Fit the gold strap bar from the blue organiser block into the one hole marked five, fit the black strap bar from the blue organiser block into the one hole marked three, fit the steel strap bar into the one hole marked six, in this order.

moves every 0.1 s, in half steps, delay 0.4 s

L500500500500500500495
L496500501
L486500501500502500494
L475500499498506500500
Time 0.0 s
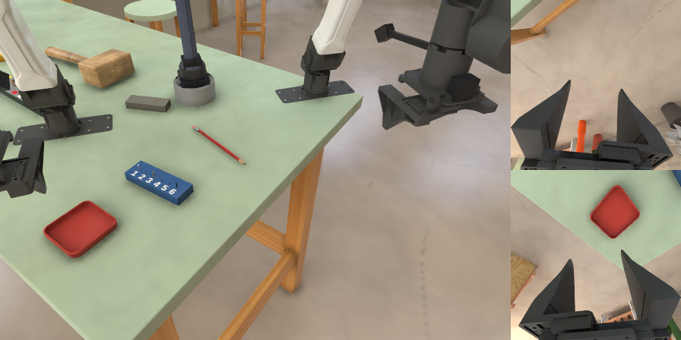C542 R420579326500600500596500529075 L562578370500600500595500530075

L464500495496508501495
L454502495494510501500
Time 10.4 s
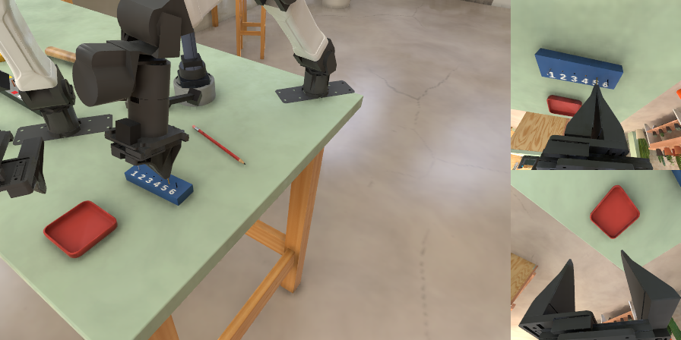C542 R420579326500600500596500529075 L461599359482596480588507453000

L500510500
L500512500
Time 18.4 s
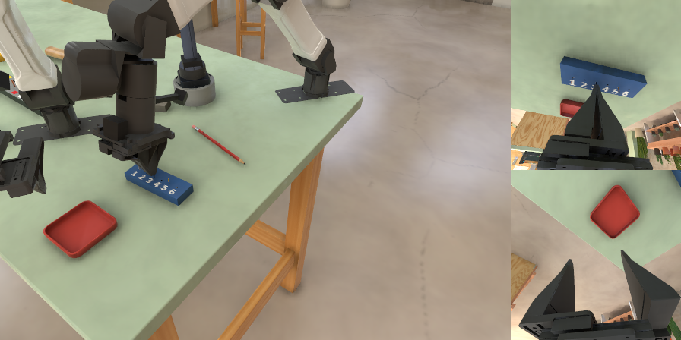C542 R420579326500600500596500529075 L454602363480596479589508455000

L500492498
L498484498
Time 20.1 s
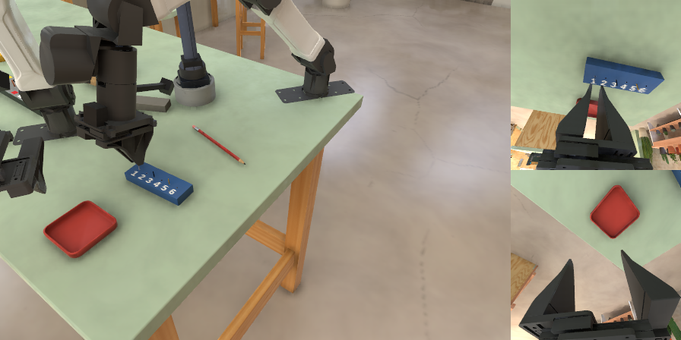C542 R420579326500600500596500529075 L446598368481596480587507452013

hold
L500508500
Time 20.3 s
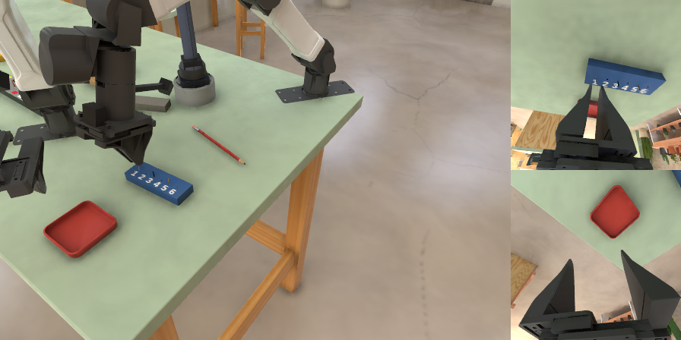C542 R420579326500600500596500529075 L446599368481596480587507452013

L500512500500496500500
L502514500
L500514500500496500500
hold
L498504498
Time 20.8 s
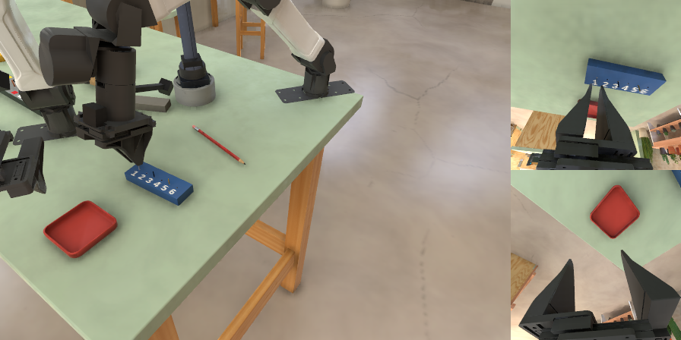C542 R420579326500600500596500529075 L446599368481596480587507452013

hold
hold
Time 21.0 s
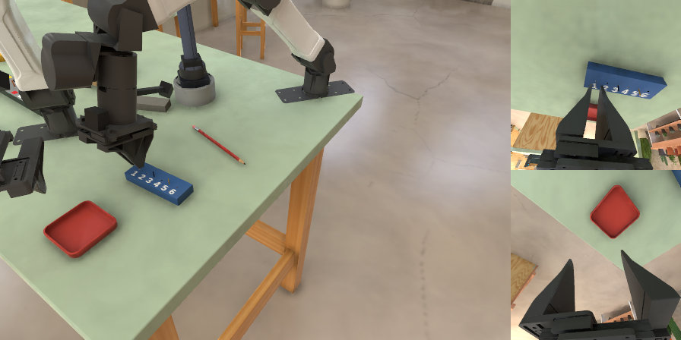C542 R420579326500600500596500529075 L446601368481596480588507453013

L500502498498498500487
hold
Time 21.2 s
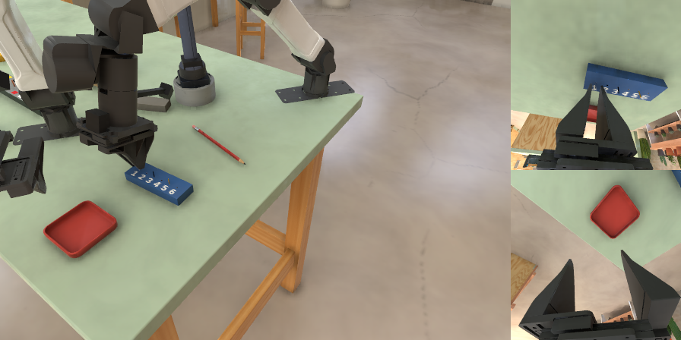C542 R420579326500600500596500529075 L446601369481596480588507453013

hold
hold
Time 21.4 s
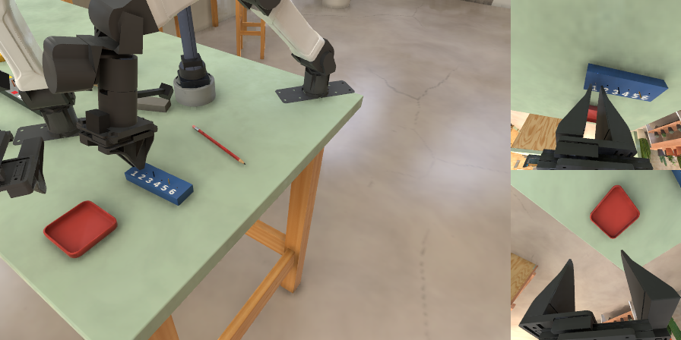C542 R420579326500600500596500529075 L446601369481596480588507453013

hold
hold
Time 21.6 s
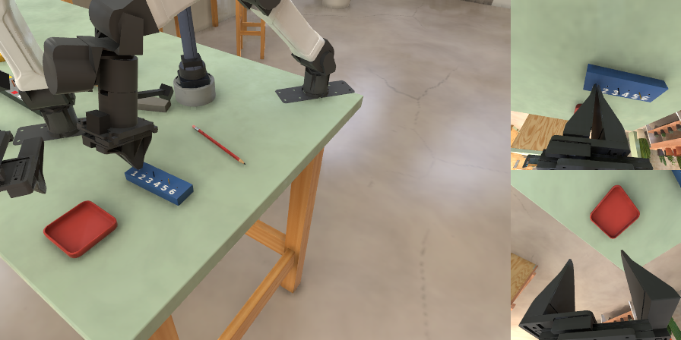C542 R420579326500600500596500529075 L446602369481596480588507454001

L499488496
L501474496
L499466496
L500468498
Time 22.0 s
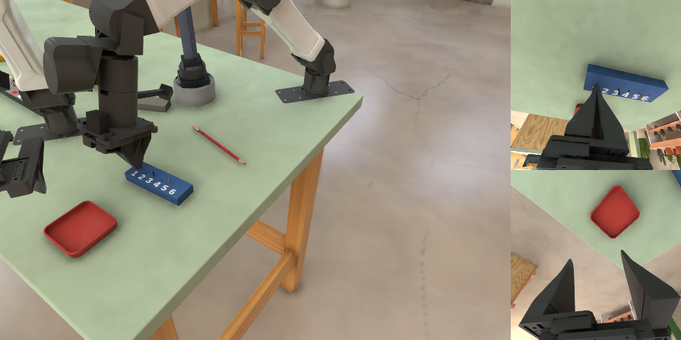C542 R420579326500600500596500529075 L446602369481596480588507454000

L507476494
L517484492
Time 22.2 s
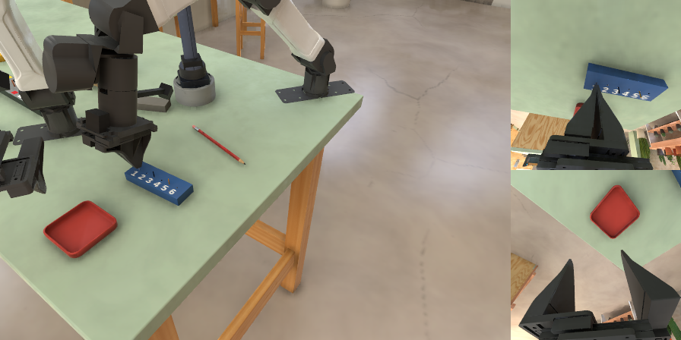C542 R420579326500600500596500529075 L446601368481596480588507454000

L535492482502502498500
L555492470500502498500
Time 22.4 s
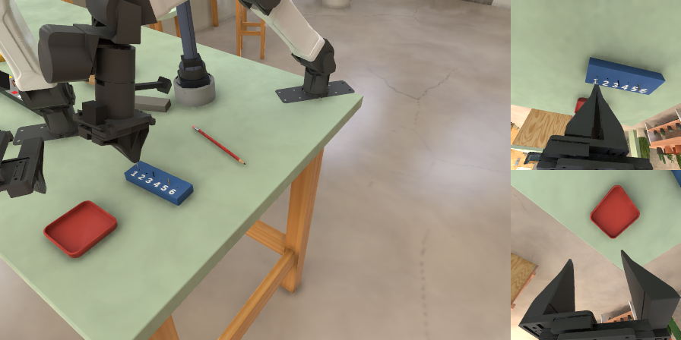C542 R420579326500600500596500529075 L446597368481596479588508454000

L568496461500504498500
L569500459
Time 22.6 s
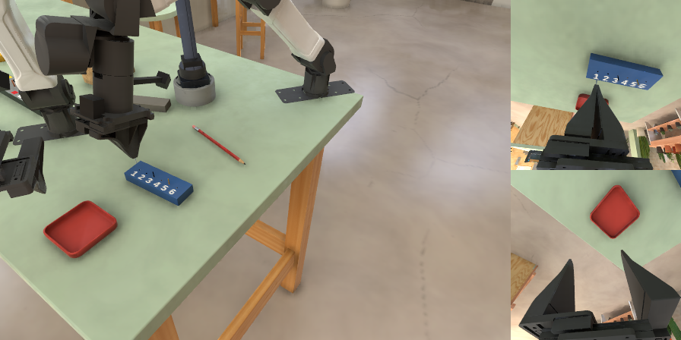C542 R420579326500600500596500529075 L446595368481596479588508454000

L558504463
L545510472498502500500
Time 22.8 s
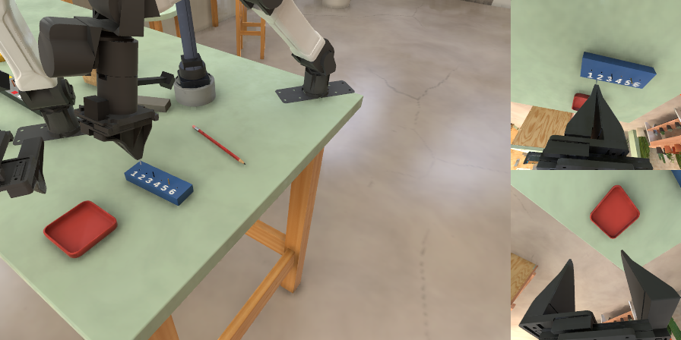C542 R420579326500600500596500529075 L450594365482596479588507454000

L529514482
L514514489
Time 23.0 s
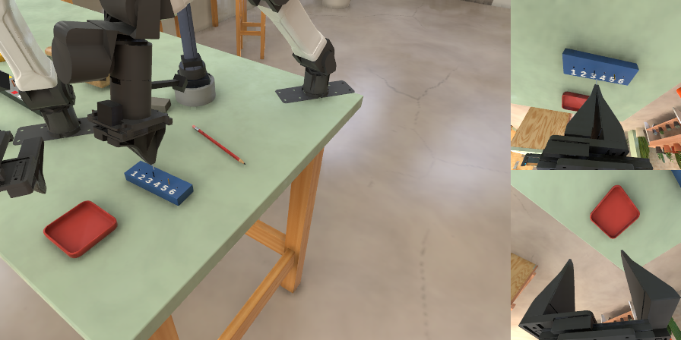C542 R420579326500600500596500529075 L457594362482596480588506453000

L505512493
L499508496
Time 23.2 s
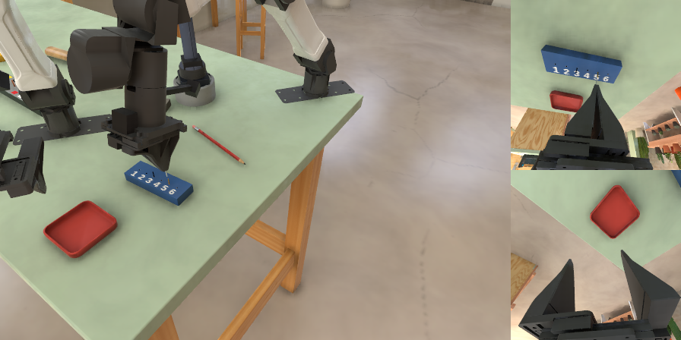C542 R420579326500600500596500529075 L462595359482596480588506453000

hold
L498502498
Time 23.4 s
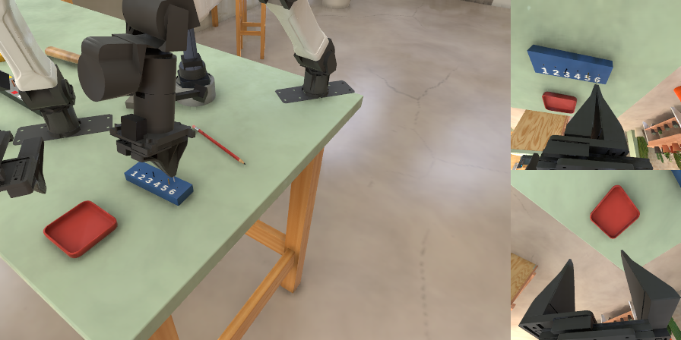C542 R420579326500600500596500529075 L464597357483596479588506452000

hold
hold
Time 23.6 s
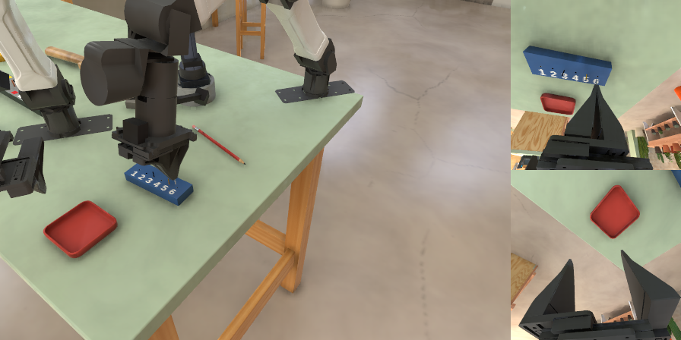C542 R420579326500600500596500529075 L465598357483596479588505452000

L500504498500504500500
L502506500500506500500
L500510500
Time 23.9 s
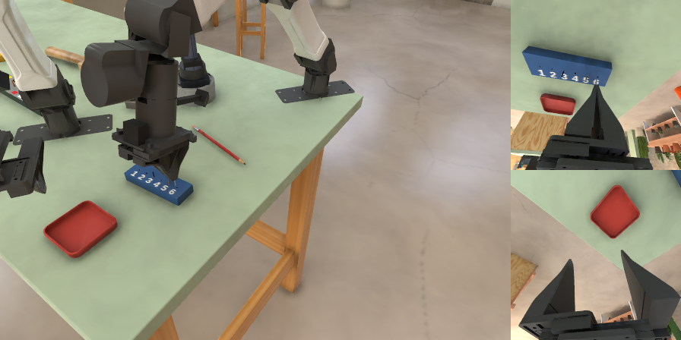C542 R420579326500600500596500529075 L465598357483596479588505452000

L500514500
L500510498
hold
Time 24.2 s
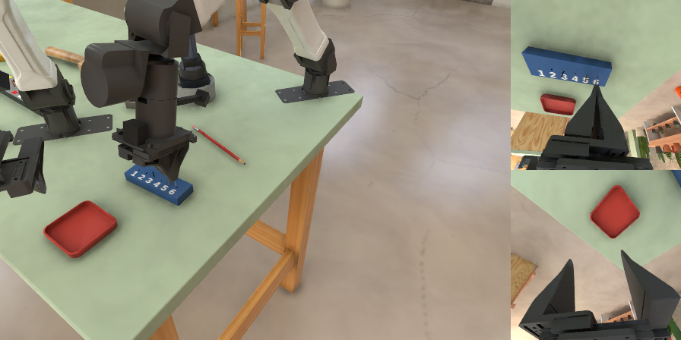C542 R420579326500600500596500529075 L465599357483596479587505451000

hold
L500506500
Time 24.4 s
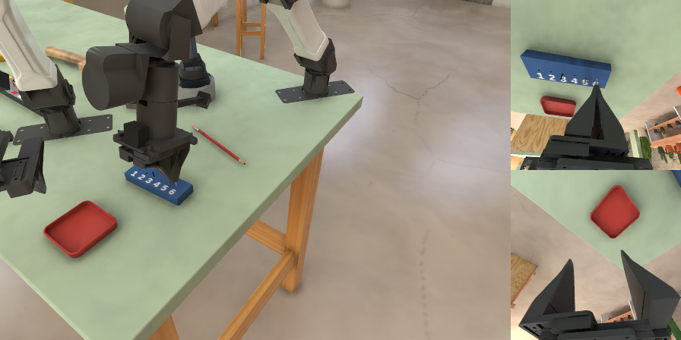C542 R420579326500600500596500529075 L465600357483596480587505451000

L500510500
L500514500
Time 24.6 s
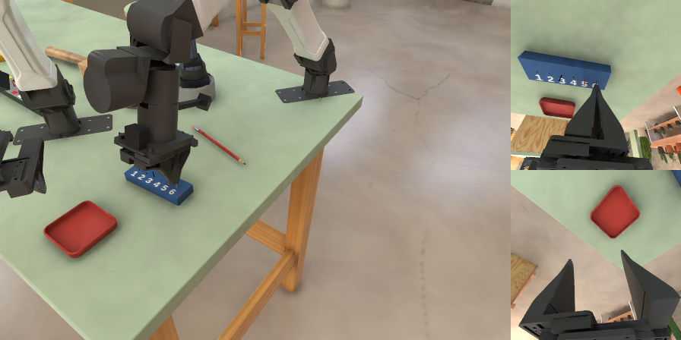C542 R420579326500600500596500529075 L465600357483596479587505451000

L500512500
L500508500
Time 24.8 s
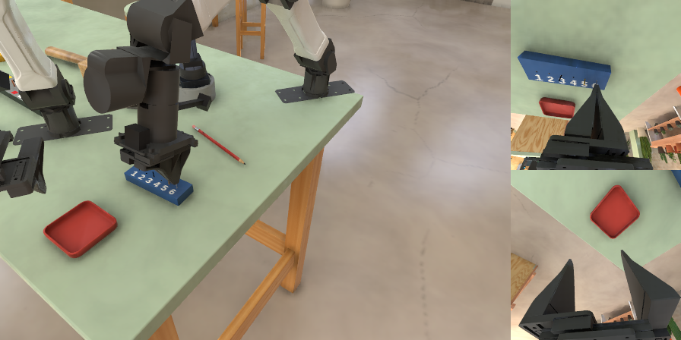C542 R420579326500600500596500529075 L465601357483596479587505451000

hold
L500506498500502500500
